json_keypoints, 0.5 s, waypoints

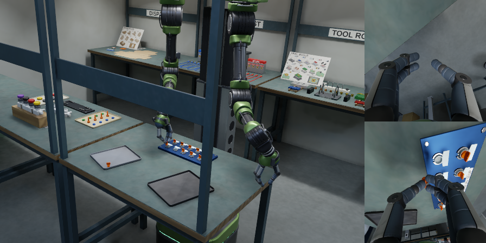R 319 -45 899, -7 21 -97, -99 12 10, 0, tips 0 -7 145, 12 9 147, -12 7 146. L 379 580 912, 0 0 -100, -75 66 0, 24, tips 0 21 145, 12 -20 147, -12 -20 146. Base. Camera 1707 1076 1727, -75 -55 -37, -60 80 4
{"right": {"points": [327.6, -70.8, 1016.0, 328.8, -46.4, 898.1, 309.0, -44.0, 900.1], "thumb": [0.0, -7.4, 145.2], "index": [11.5, 8.9, 146.7], "middle": [-11.5, 7.2, 146.5]}, "left": {"points": [378.2, 579.5, 1032.0, 362.0, 594.2, 912.0, 395.0, 565.0, 912.0], "thumb": [0.0, 21.2, 145.3], "index": [11.5, -20.1, 146.9], "middle": [-11.5, -19.7, 146.3]}, "base": [0.0, 0.0, 0.000]}

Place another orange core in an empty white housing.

{"right": {"points": [289.4, -45.0, 999.8, 285.7, -16.1, 882.9, 264.9, -17.5, 885.1], "thumb": [0.0, -2.9, 143.5], "index": [11.5, 5.3, 145.6], "middle": [-11.5, 4.0, 145.4]}, "left": {"points": [378.5, 579.9, 1031.5, 362.3, 594.6, 911.5, 395.2, 565.5, 911.5], "thumb": [0.0, 20.5, 145.2], "index": [11.5, -20.7, 146.9], "middle": [-11.5, -19.4, 146.4]}, "base": [0.5, 0.1, 0.000]}
